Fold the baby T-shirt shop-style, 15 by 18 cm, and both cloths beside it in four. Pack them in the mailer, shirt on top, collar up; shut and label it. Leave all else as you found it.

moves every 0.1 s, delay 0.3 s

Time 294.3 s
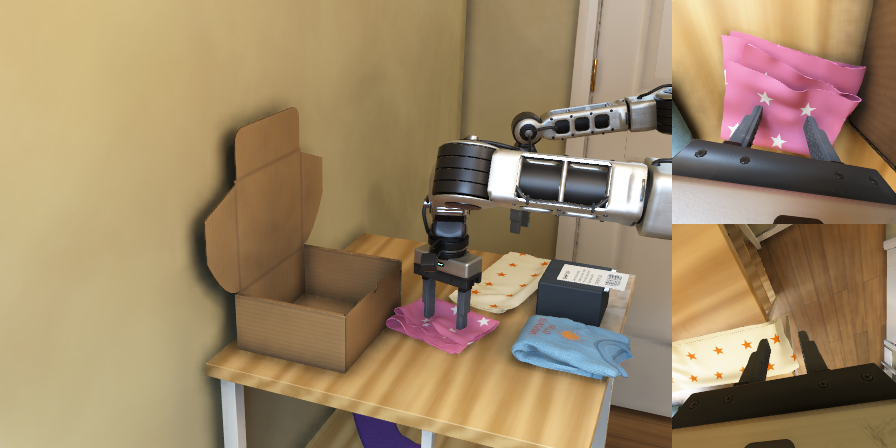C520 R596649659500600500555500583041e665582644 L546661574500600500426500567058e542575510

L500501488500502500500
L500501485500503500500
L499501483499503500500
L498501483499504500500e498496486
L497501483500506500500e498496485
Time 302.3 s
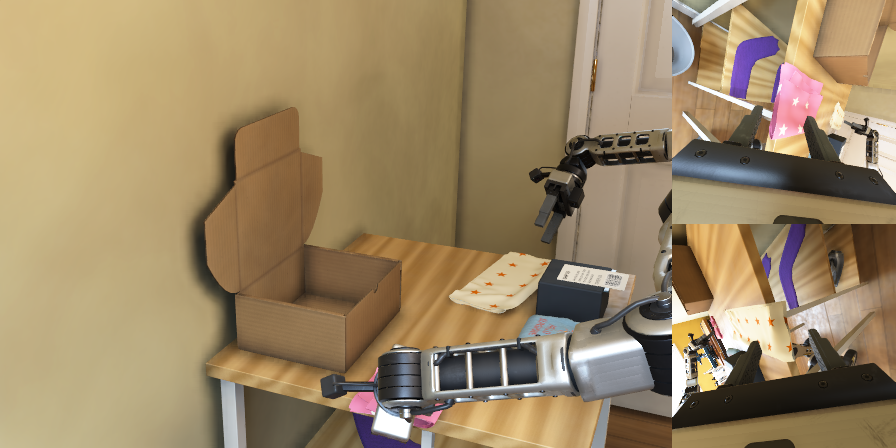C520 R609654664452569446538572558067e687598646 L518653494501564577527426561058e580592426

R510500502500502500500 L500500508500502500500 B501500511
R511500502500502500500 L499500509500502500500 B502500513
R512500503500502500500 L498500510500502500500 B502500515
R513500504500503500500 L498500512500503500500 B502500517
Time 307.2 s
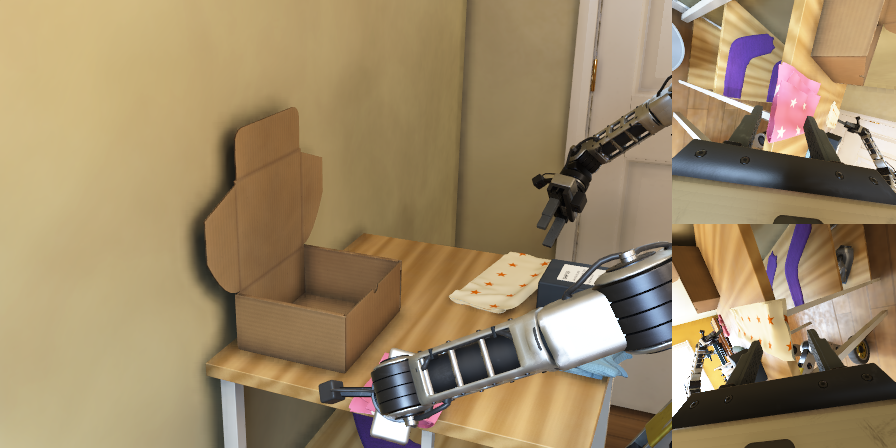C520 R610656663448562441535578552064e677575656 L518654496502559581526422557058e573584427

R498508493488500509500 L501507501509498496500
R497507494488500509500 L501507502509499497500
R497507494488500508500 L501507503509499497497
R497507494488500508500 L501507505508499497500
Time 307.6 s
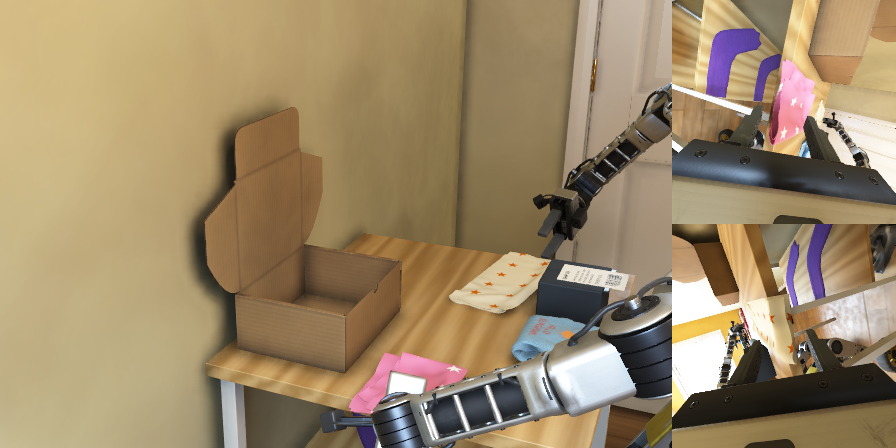C520 R609660659442543431524590535061e670583658 L519657496504547588520413545058e576595426

R497506494488500508500 L501507507507499497500
R497504494488500508500 L501506508507499497500
R496502494489500507500 L502504509507499497500
R494501492494500504500 L502503512e503514506
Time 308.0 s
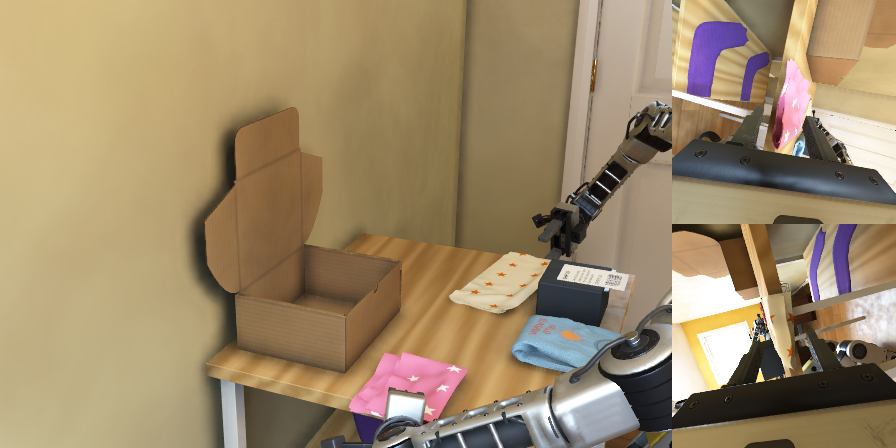C520 R608663657438521425512598518061e662595658 L520660497504534594515407533055e577605429

R492500490498500502497 L502502514e505511503
R493499491 L503501513
R495500493500500500491 L502500510500500500494
R497497496 L501498505
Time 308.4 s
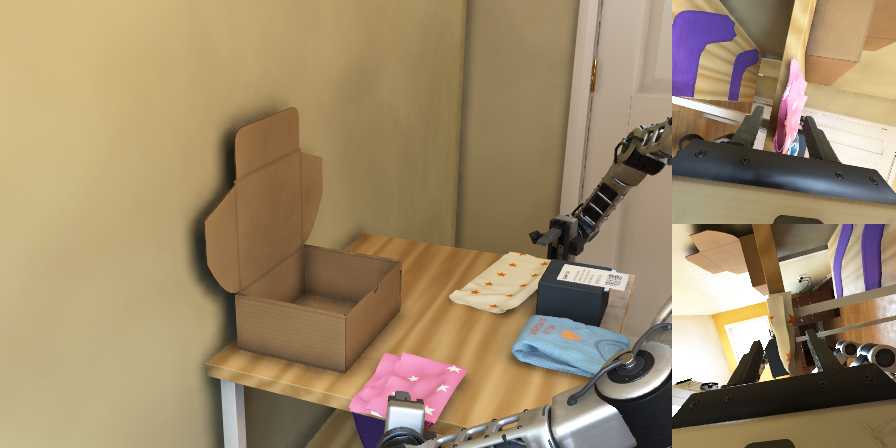C520 R606664654436504423502600503061e657605655 L520662501504526596511404525055e578612432

R499495499500500499491 L500497501500500500494e502503500
R500495501 L499496499e503504499
R501495501500500500492 L500497499500500500494e502503499
R501495502 L500497499e502502499
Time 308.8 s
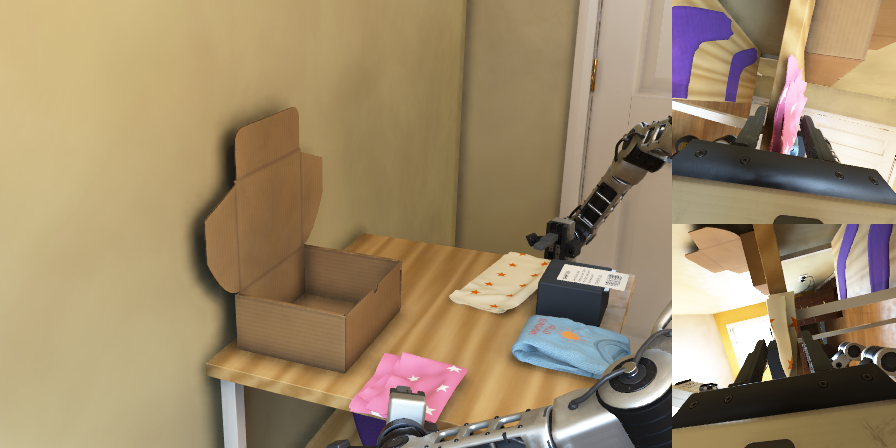C520 R604664651436503423501600503049e657603656 L521662506504526596512404525049e579613433

R501495502500500500493 L500497499500500500495e501503500
R501496502 L500498499e501503500
R501497501500500500496 L500498500500500500495e501502500
R500498499 L499499500e501503501
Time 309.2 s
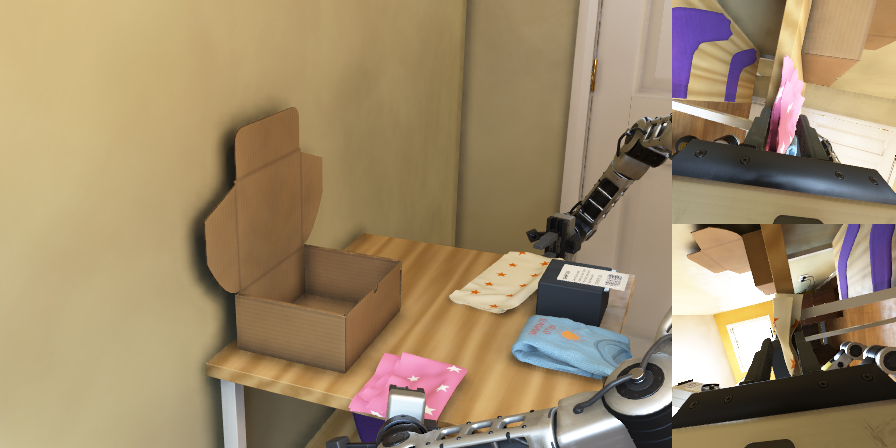C520 R604661651436503423502600502032e658601657 L521660505504526596512404525037e580615432

R499499497 L499500499e501503501
L500500499
hold
hold
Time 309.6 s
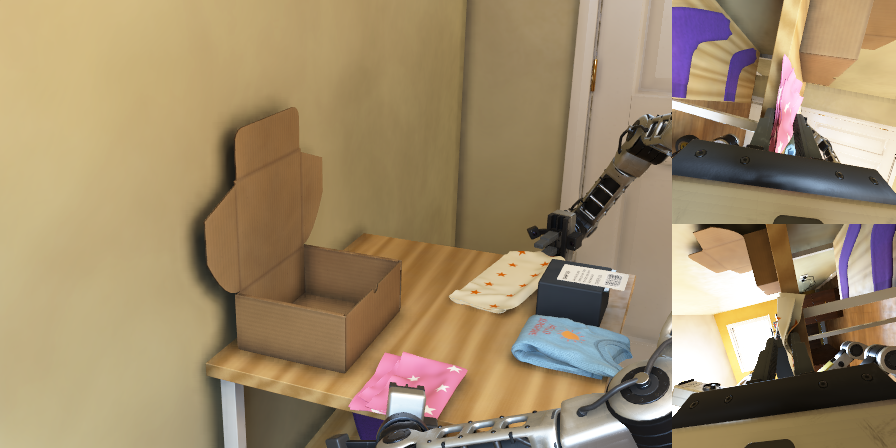C520 R604660652436503423502600503021e659599657 L521660505504526596512404525027e581616432

hold
R500501500500500500494 L499502500500500500490
R500503500500500500489 L499504499500500500482
R500504500 L500505499e502507504
R500503500500500500495 L500505499500500500473e503508504
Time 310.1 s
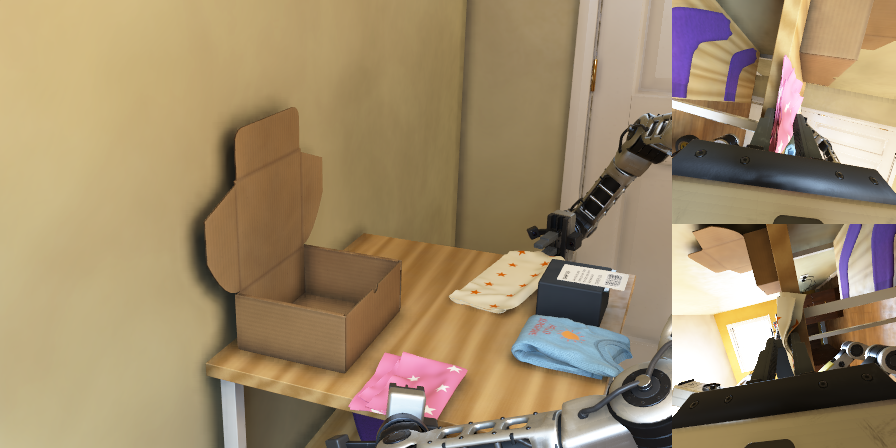C520 R604660651436503423502600503021e659599657 L521660505504526596512404525027e581616432

R500503500 L500504499e502506503
R500503500 Le501504502
R500502500 L500502499
L500503499
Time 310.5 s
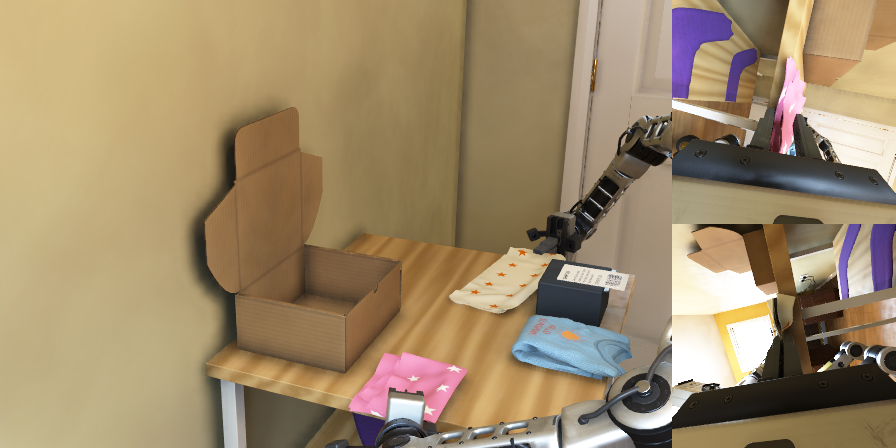C520 R604661651436503423502600502003e659600657 L520662504504526596512404525027e582618434

R500500500500500500490
hold
hold
R500499500503500498500
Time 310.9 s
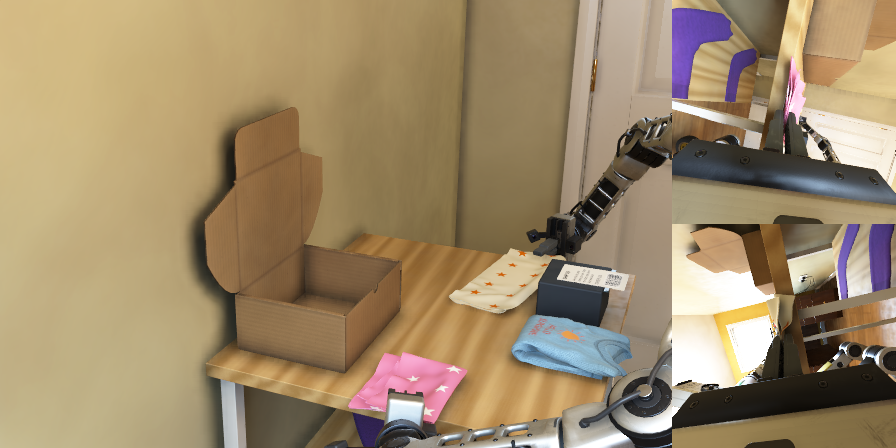C520 R604662651436503423502600503003e658601656 L520661504504525597512404525004e582619434

R500497501505500497500
R500494502507500495500
R500493503510500493500
R500492504511499493500
R500491505511499493500
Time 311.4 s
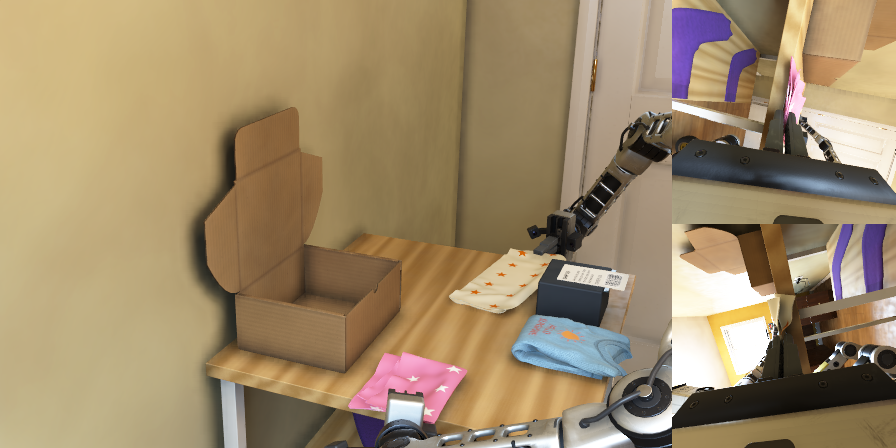C520 R604661651437509423505600508003e660598657 L520661504504525597512404525004e582619434

R499490506511499493500
R499489507510498493500
R499489507510498493500
R499488508511498493500
